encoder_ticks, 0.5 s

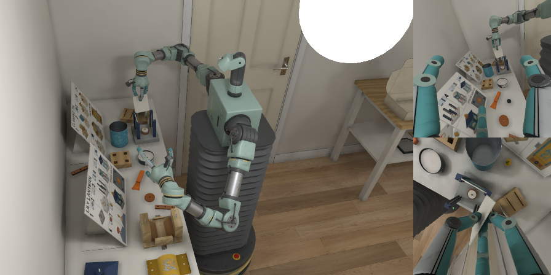R joints 82 78 -73 112 -125 114 -95, 409 -423 244, 7 7 -100, 2 -100 -7, 0, tips 0 -9 147, 5 5 146, -5 5 145. L joints 25 44 4 110 -83 89 -149, 441 203 368, 17 -98 -7, -96 -18 22, 142, tips 0 82 147, 71 -41 147, -71 -41 147. Torso joints 458. Base. Camera 625 1348 1491, -26 -72 -65, -96 27 9
2976,2935,1219,3326,625,3347,972,0,0,-9,147,5,5,146,-5,5,145,2330,2545,2090,3303,1103,3056,355,142,0,82,147,71,-41,147,-71,-41,147,458,0,0,2048

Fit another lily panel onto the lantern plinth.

2935,3000,1240,3403,652,3228,1036,16,0,11,135,-17,-9,129,15,-9,129,2331,2545,2090,3302,1103,3056,354,142,0,82,147,71,-41,147,-71,-41,147,458,0,0,2048
